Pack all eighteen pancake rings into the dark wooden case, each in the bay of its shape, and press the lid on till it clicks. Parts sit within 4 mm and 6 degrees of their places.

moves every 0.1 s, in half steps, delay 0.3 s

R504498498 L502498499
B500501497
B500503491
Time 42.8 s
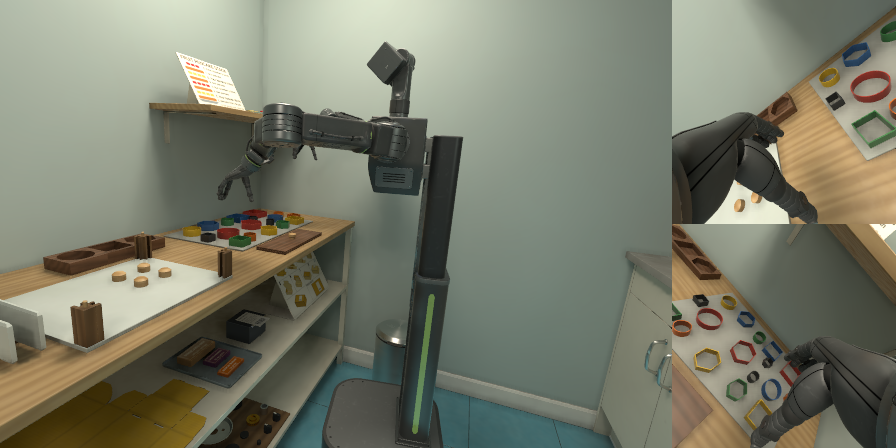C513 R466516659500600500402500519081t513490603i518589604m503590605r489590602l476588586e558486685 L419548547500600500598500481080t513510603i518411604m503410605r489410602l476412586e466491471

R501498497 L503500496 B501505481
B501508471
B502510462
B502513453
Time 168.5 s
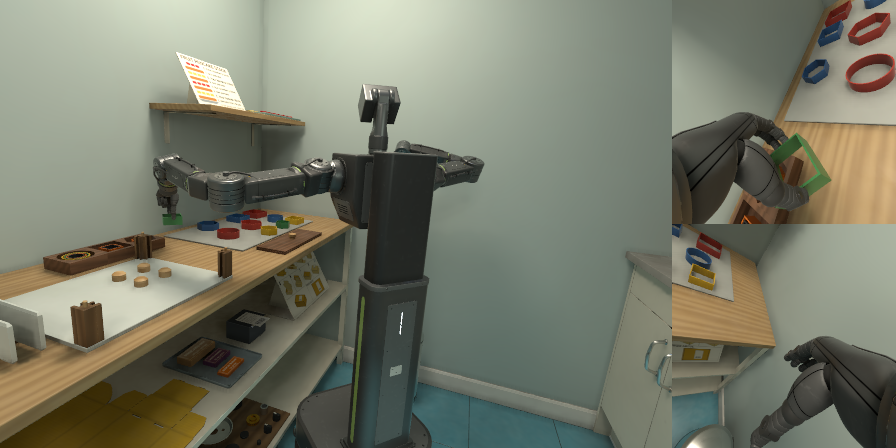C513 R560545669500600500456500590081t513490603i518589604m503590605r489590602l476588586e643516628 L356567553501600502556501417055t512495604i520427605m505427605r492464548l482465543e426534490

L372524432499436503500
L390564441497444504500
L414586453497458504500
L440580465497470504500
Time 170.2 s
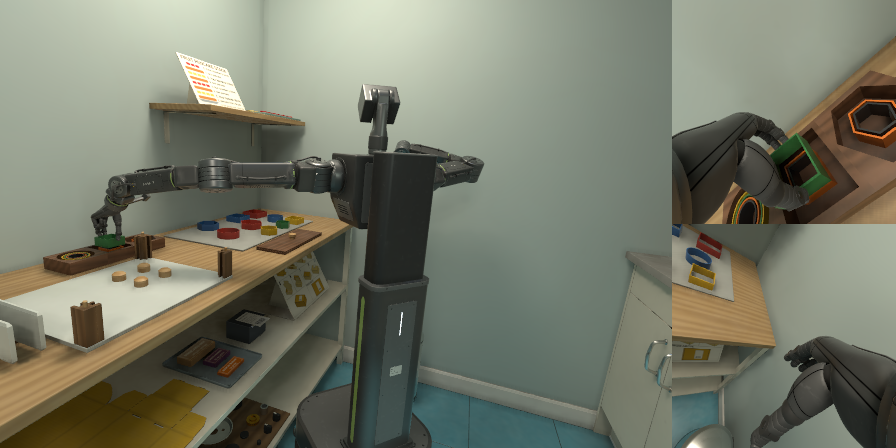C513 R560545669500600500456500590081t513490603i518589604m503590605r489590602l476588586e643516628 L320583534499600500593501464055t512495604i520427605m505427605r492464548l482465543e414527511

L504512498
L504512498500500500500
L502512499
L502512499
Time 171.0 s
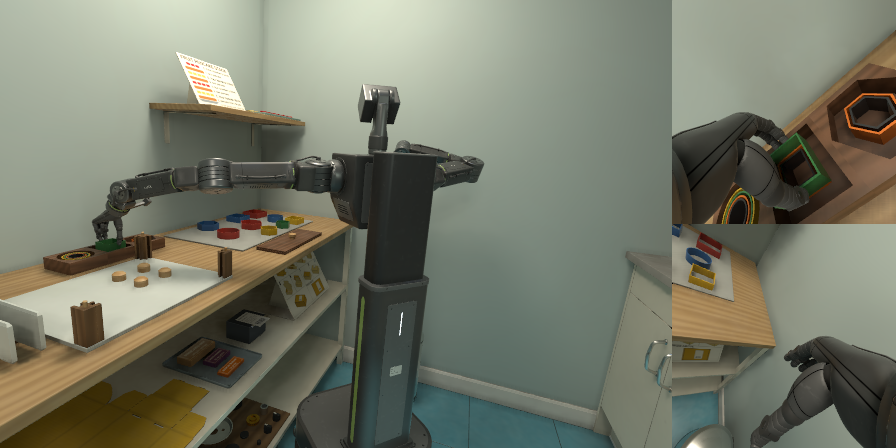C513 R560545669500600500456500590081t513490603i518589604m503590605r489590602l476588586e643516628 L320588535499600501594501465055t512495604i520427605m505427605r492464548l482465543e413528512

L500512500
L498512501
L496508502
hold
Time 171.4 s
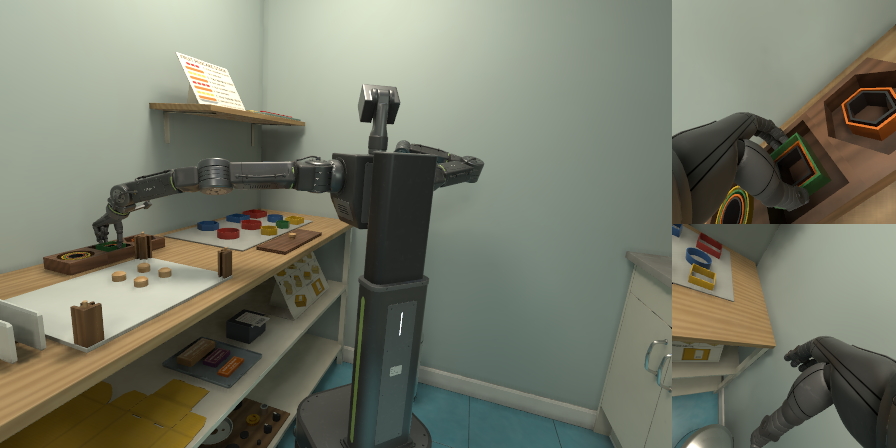C513 R560545669500600500456500590081t513490603i518589604m503590605r489590602l476588586e643516628 L320590534499600500594501465055t512495604i520427605m505427605r492464548l482465543e413528513

hold
hold
hold
Lt499507500i500501500m500500501l501500500
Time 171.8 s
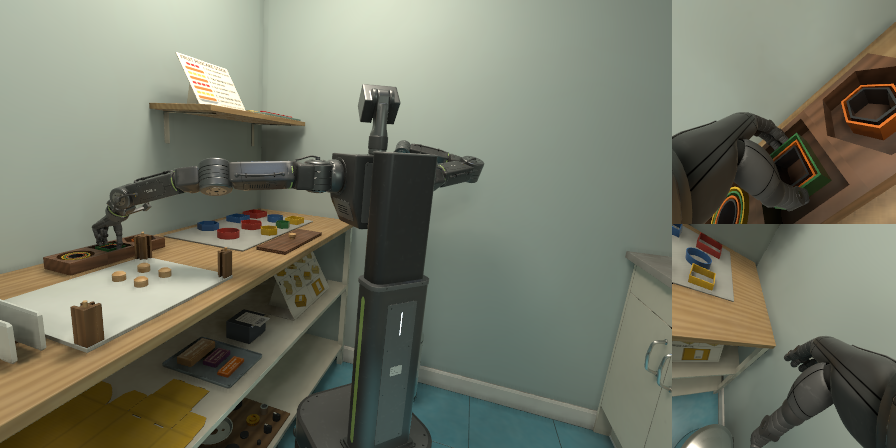C513 R560545669500600500456500590081t513490603i518589604m503590605r489590602l476588586e643516628 L320592535499600501594501465055t512495604i520427605m505427605r492464548l482465543e412529515

Lt499508500i500500501m499500500
Lt498508500i500499500m500500499
Lt499507499
Lt500501499i500500499m500499500
Lt500498500
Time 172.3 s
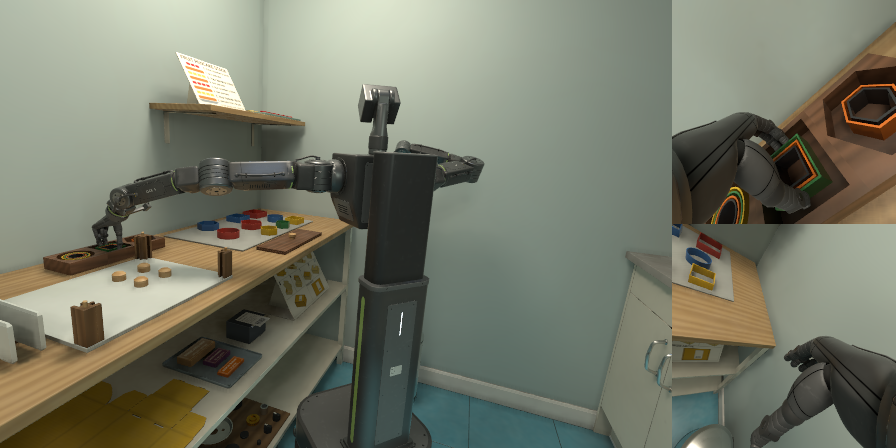C513 R560545669500600500456500590081t513490603i518589604m503590605r489590602l476588586e643516628 L320592535499600501594501465061t511501604i520428606m505428605r492464548l482465543e412529515

Lt501496500
hold
Lt500499500
hold
hold
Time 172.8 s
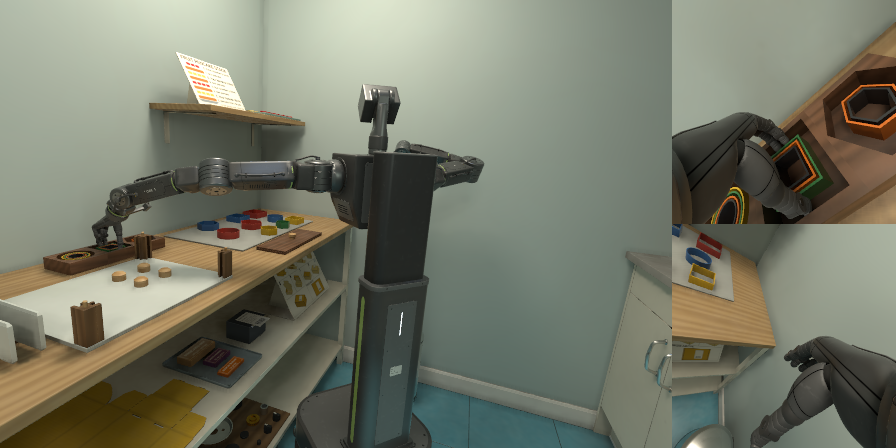C513 R560545669500600500456500590081t513490603i518589604m503590605r489590602l476588586e643516628 L320592535499600500594501465060t511501604i520427605m505428605r492464548l482465543e412529515

L502486499t502501500i500493500m501491500r500502508l500502507
L504472498t502502500i500491500m501488500
L504460498m501487500
L504458500i500496500r500500502
L515456513500502500500m500499500l500500501
L530452530500506500500m500503500
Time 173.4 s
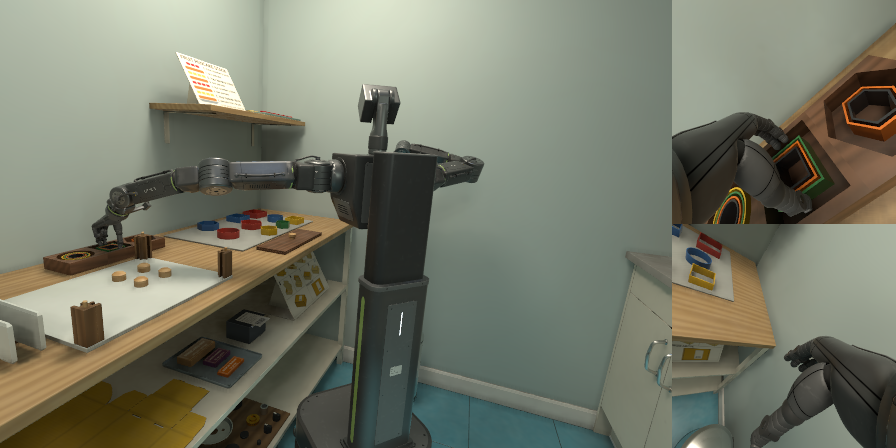C513 R560545669500600500456500590081t513490603i518589604m503590605r489590602l476588586e643516628 L320588535499600500594501465071t513502604i520420605m506417605r492466555l482467549e413528513

L555438555500510500500
L580428579500514500500
L599440600500516500500m500501500
L614466613500520500500
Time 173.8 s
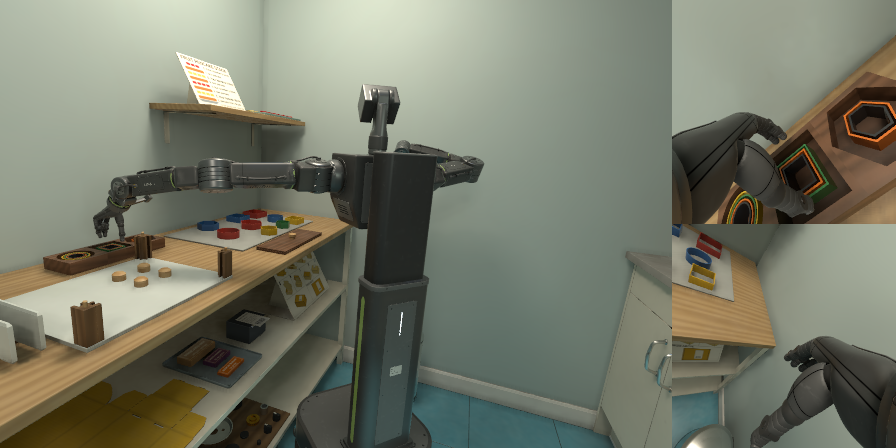C513 R560545669500600500456500590081t513490603i518589604m503590605r489590602l476588586e643516628 L323581539499600500593501463072t513503604i520418605m506417605r492466555l482467550e415527507

L622492623500522500500
L625506625502522499500
L626512627501522497500
L626514627501522497500e493502517
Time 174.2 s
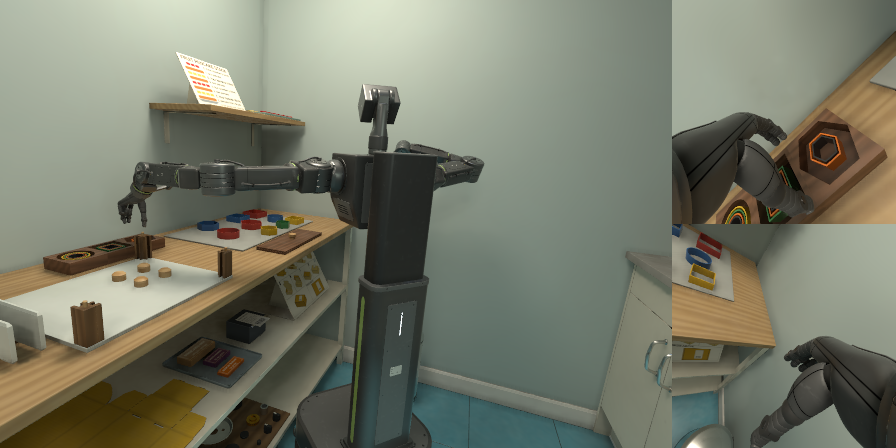C513 R560545669500600500456500590081t513490603i518589604m503590605r489590602l476588586e643516628 L340574557498600500589502454072t513503604i520418605m506418605r492466555l482467550e420528499

L626516627501524497500
L627514629501524497500
L626516627501524497500
L628516626501524497500
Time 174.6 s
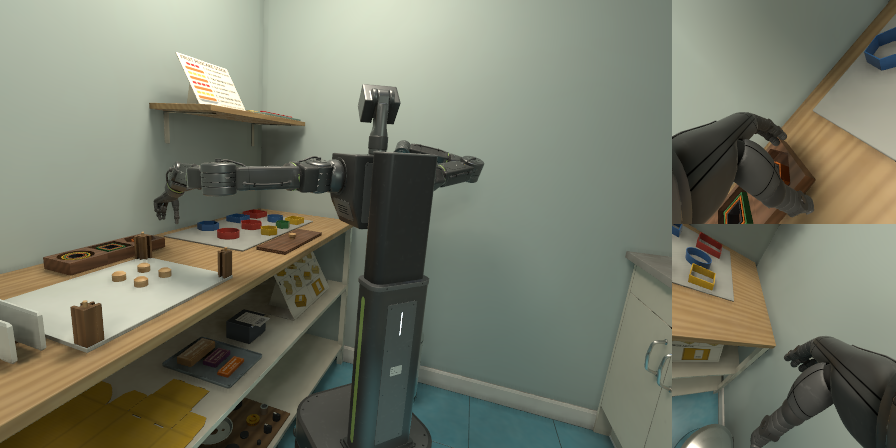C513 R560545669500600500456500590081t513490603i518589604m503590605r489590602l476588586e643516628 L360576578498600500582502443072t513503604i520418605m506418605r492466555l482467550e419528500

L626516627501524497500
L626514627501524497500
L625514625501522497500
Re498500501 L624514623501522497500e472482614
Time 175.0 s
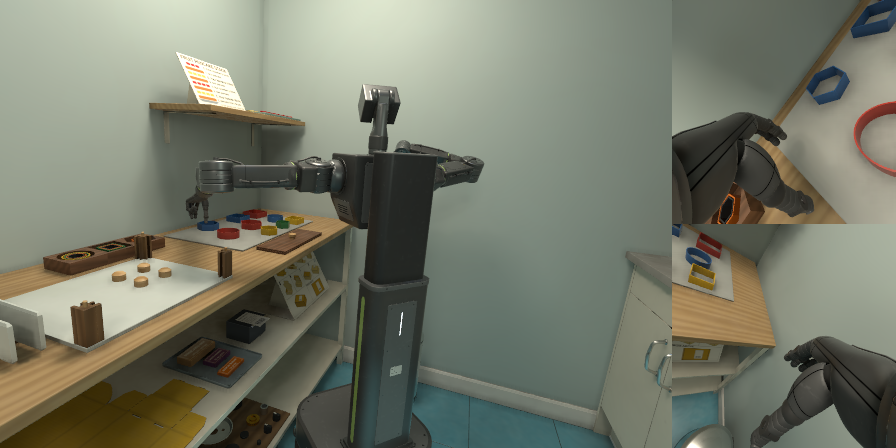C513 R560545669500600500456500590081t513490603i518589604m503590605r489590602l476588586e643516628 L377578596498600500575502434072t513503604i520418605m506418605r492466555l482467550e414526509

L624514623501522497500
L623512624500522500500
L623512624500522500500
L623512624502522499500
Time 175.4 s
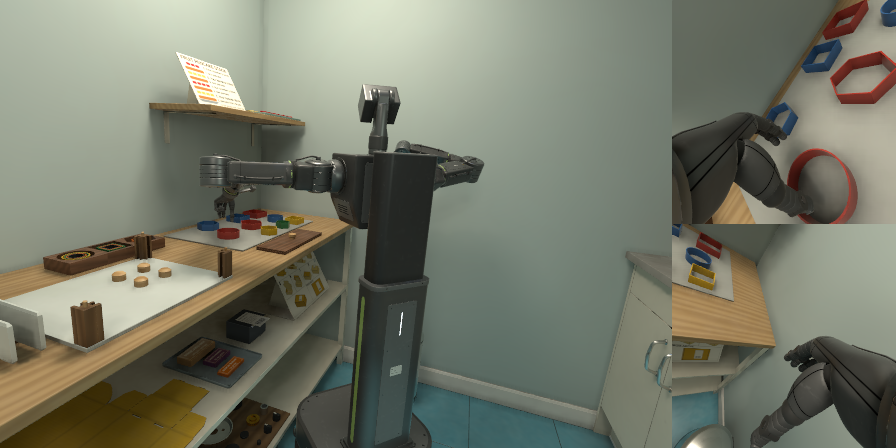C513 R560545669500600500456500590081t513490603i518589604m503590605r489590602l476588586e643516628 L397581617499600500567501425072t513503604i520418605m506418605r492466555l482467550e409524527

L624514623502522499500e518496643
L624512623502522499500e529496644
L623512624502522499500e542502647
L618512620502522499500e553504637
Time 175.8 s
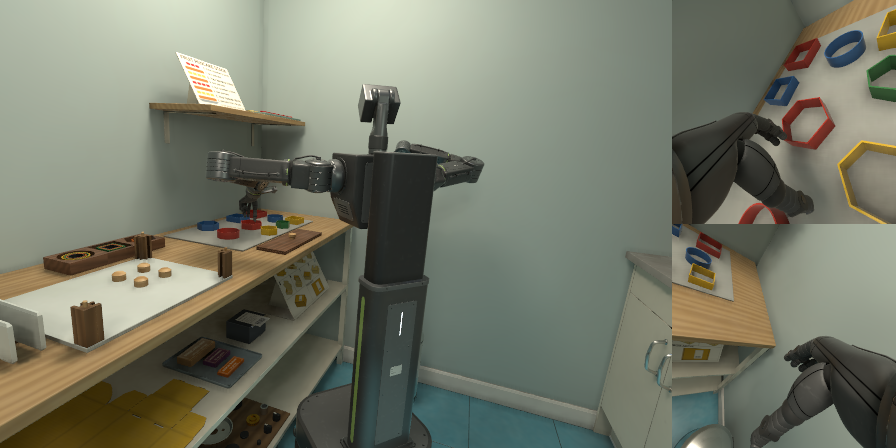C513 R560545669500600500456500590081t513490603i518589604m503590605r489590602l476588586e643516628 L419583641499600500556501417072t513503604i520418605m506418605r492466555l482467550e409523550

L598514598502518499500
L571514570503514501500
L539506538
hold
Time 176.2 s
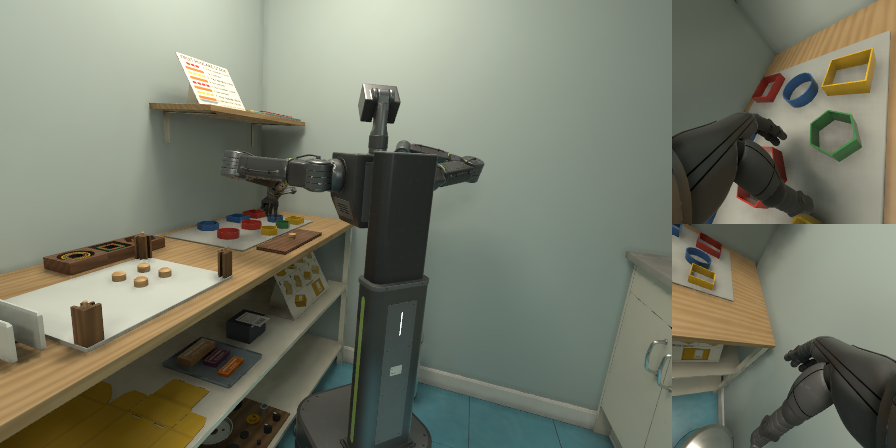C513 R561545669500600500456500590081t513490603i518589604m503590605r489590602l476588586e643517628 L438586661500600500545500411072t513503604i520418605m506418605r492466555l482467550e417523573

hold
hold
hold
hold
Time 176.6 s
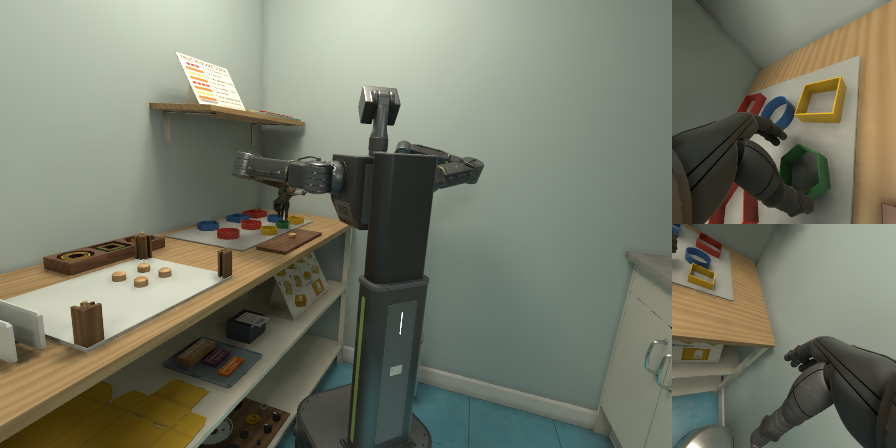C513 R561545669500600500456500590081t513490603i518589604m503590605r489590602l476588586e643517628 L444587666499600501542501409072t513503604i520418605m506418605r492466555l482467550e420524579

hold
L498498496
L496498496
hold
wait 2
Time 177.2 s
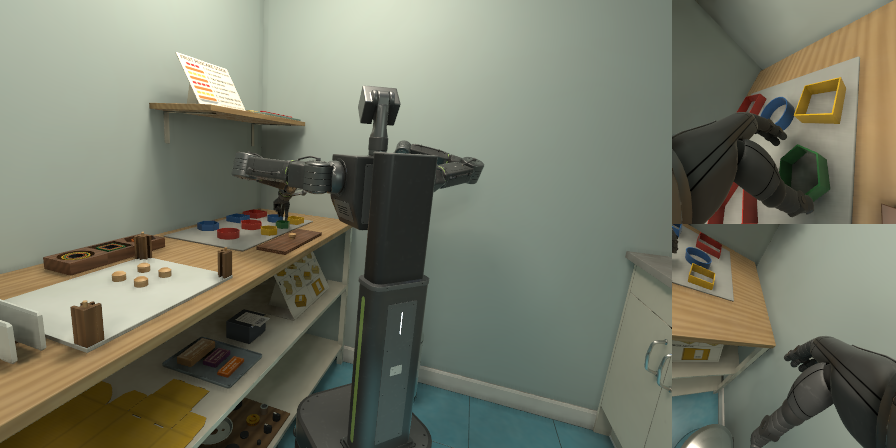C513 R561545669500600500456500590081t513490603i518589604m503590605r489590602l476588586e643517628 L443587666499600501542501409072t513503604i520418605m506418605r492466555l482467550e419524578

L501512497
L503524496
L503530496
L501526497
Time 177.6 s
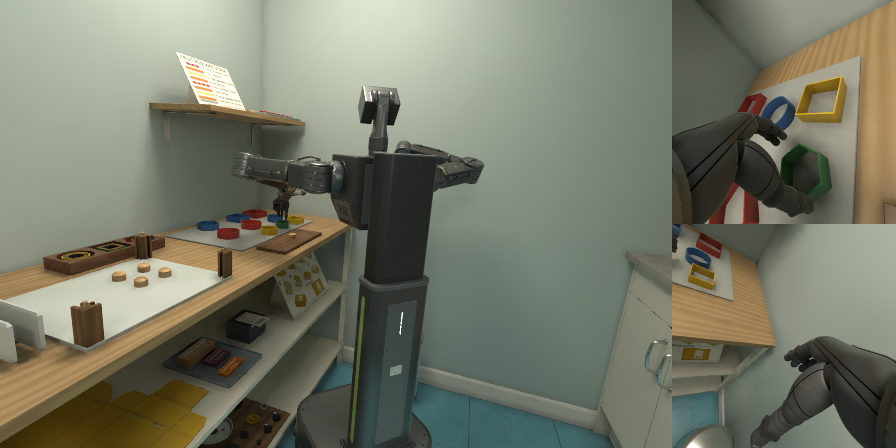C513 R561545669500600500456500590081t513490603i518589604m503590605r489590602l476588586e643517628 L443588666499600501542501409072t513503604i520418605m506418605r492466555l482467550e419524578

L501518497
hold
hold
hold
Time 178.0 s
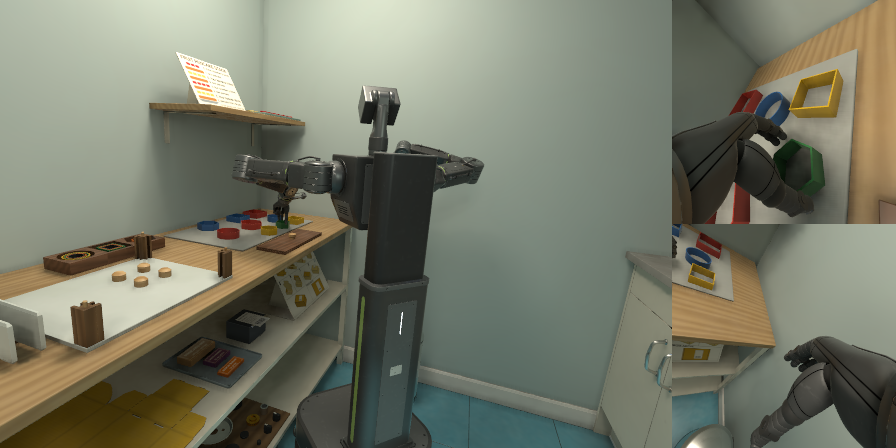C513 R561545669500600500456500590081t513490603i518589604m503590605r489590602l476588586e643517628 L443592666499600501542501409072t513503604i520418605m506418605r492466555l482467550e420527579

hold
Lt500493500i500506500m500505500
L499498498
Lt500493500i500506500m500505500
Lt500493500i500506500m500505500
Lt500493500i500506500m500505500
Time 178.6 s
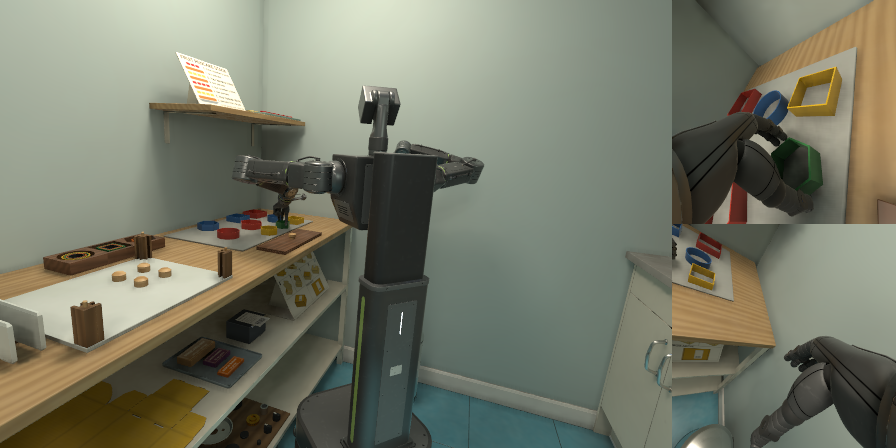C513 R561545669500600500456500590081t513490603i518589604m503590605r489590602l476588586e643517628 L443592666499600501542501409063t513498604i520423605m506421605r492466555l482467550e420527579

Lt500498500i500501500m500505500
Lt500496500i500502500m500501500
Lt500491500i500504500m500502500r500500499l500500499
Lt500485500i500507501m500505500r500500497l500500498
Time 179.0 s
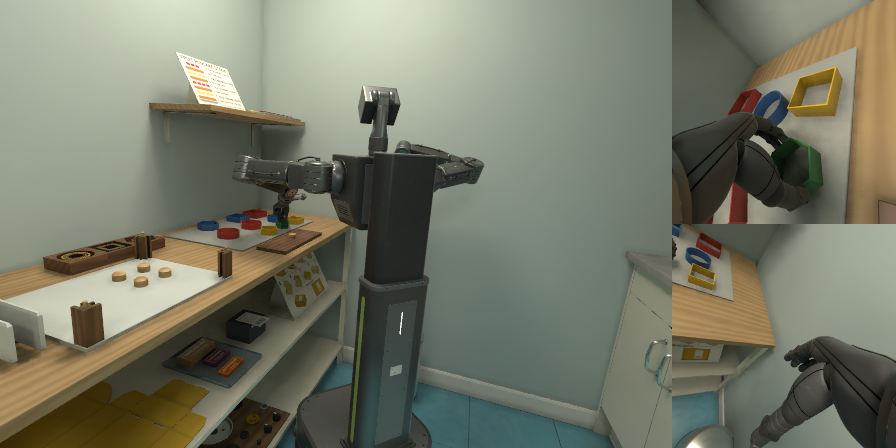C513 R561545669500600500456500590081t513490603i518589604m503590605r489590602l476588586e643517628 L443592666499600501542501409057t513496604i520426605m506426605r492466555l482467550e420527579

Lt501483499i499508500m499506499l501500498
L499492498i499509500m499507499l501500498
L499480498r500500498l501500498
L499460498r500500498
L501442497r500500498l500500498
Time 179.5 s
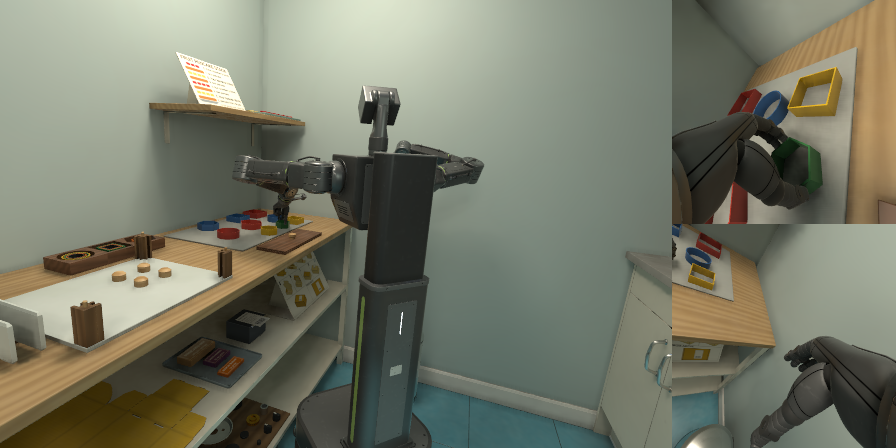C513 R561545669500600500456500590081t513490603i518589604m503590605r489590602l476588586e643517628 L443592666499600501542501409055t513494604i520426605m505425605r492466553l483467548e420527579

L492440488500498500500
L475454472500494500500r500500498l500500498e487470473
L445468449499490498500e472478445
L412478419499484498500e460488415
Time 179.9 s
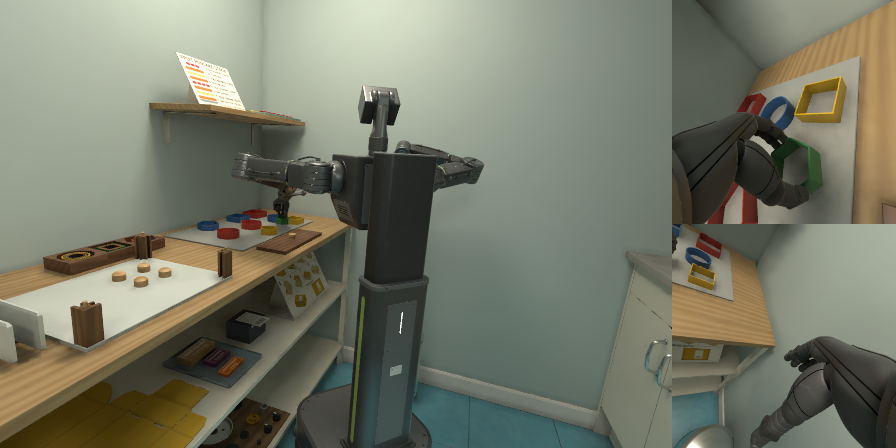C513 R561545669500600500456500590081t513490603i518589604m503590605r489590602l476588586e643517628 L443583666499600501542502409055t513494604i520426605m505426605r492467550l482467546e419524578

L387482395499478498500r500499498l500499499e454492385
L374486382500476500500
L372490378498474501500
L372490378498476501500
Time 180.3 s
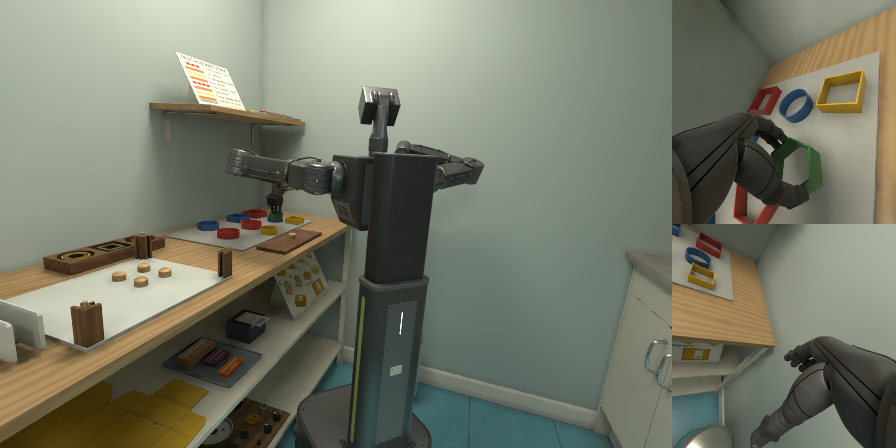C513 R561545669500600500456500590081t513490603i518589604m503590605r489590602l476588586e643517628 L432580655500600501549501413055t513494604i520426605m505426605r492466549l482467544e413521565

L372492378498474501500r499499499l500499499
L370494379498474501500
L370496379500474500500
L370498379500476500500
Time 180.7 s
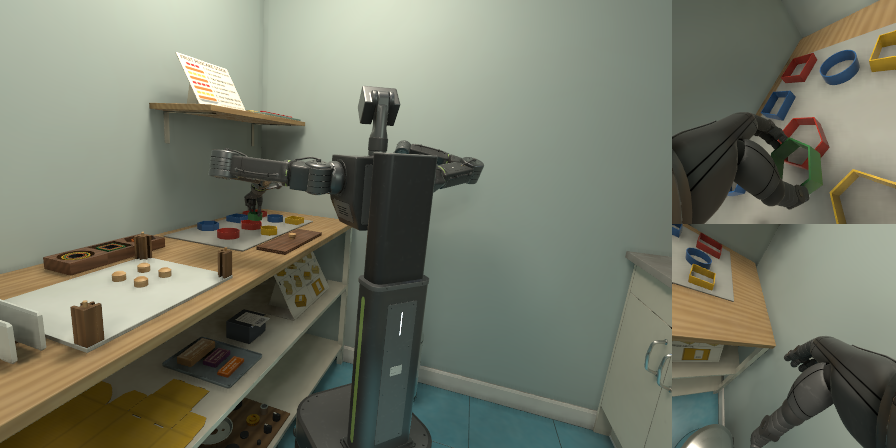C513 R560545669500600500456500590081t513490603i518589604m503590605r489590602l476588586e643517628 L410578636499600501561501421055t513494604i520426605m505426605r492466548l482466544e409522543

L372500378498476501500
L372500378498474501500
L373502380498474501500
L373502380500474500500
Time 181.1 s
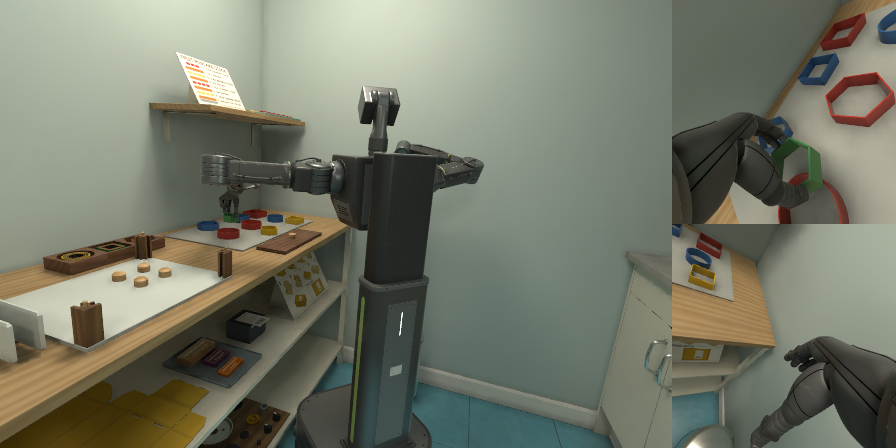C513 R560545669500600500456500590081t513490603i518589604m503590605r489590602l476588586e643517628 L387578613500600501573501431055t513494604i520426605m505426605r491465547l482465543e410525523

L373504380500474500500
L373504380498474501500
L373506380499474503500
L373508380499474503500
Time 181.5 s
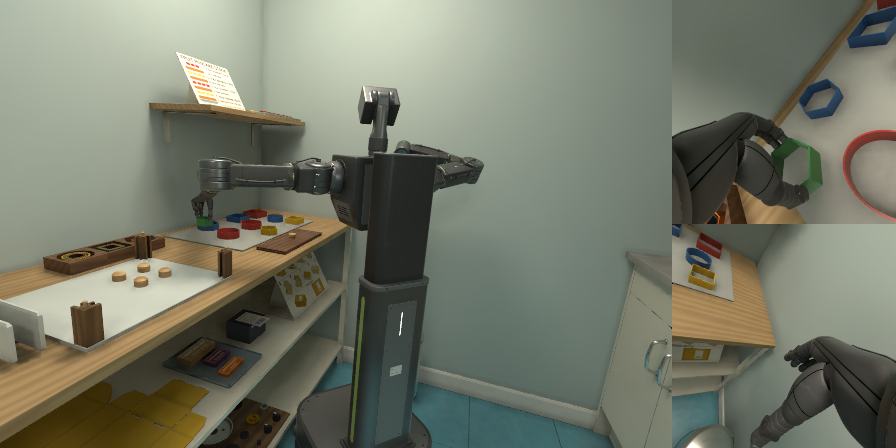C513 R560545669500600500456500590081t513490603i518589604m503590605r489590602l476588586e643517629 L368578596500600501581501441055t513494604i520426605m505426605r491465547l482465543e414527511

L373510380499476503500
L373514380499476503500
L389514394499478503500
L415514419499482503500
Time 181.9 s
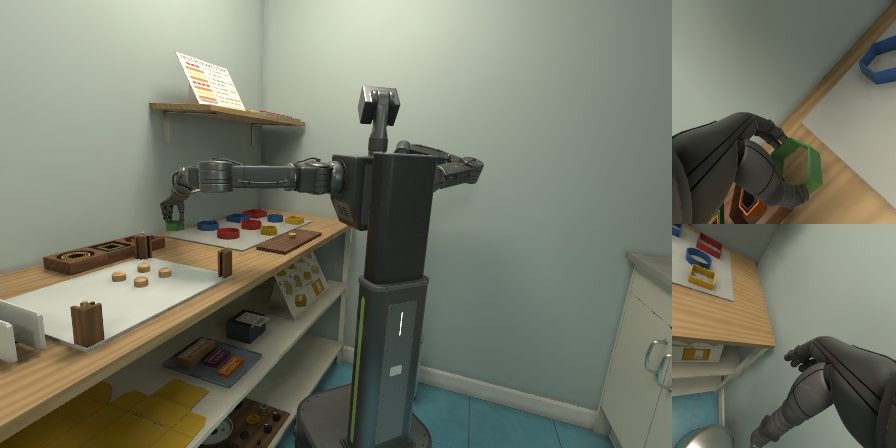C513 R560545669500600500456500590081t513490603i518589604m503590605r489590602l476588586e643517629 L345580574500600501589500455055t513494604i520426605m505426605r491465547l482465543e415528507

L445512449499488503500
L474506475
hold
hold
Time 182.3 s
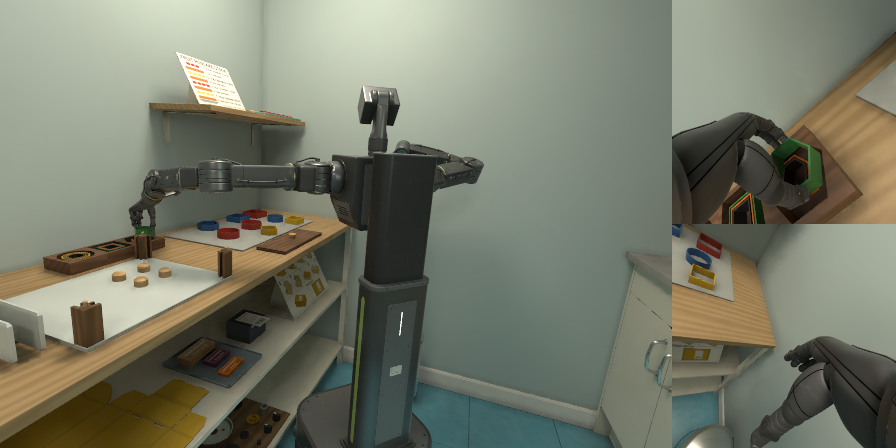C513 R560545669500600500456500590081t513490603i518589604m503590605r489590602l476588586e643517629 L331583561500600501593501463055t513494604i520426605m505426605r491465547l482465543e414528510

L502498499
hold
hold
L504500500500498500500
L507502501
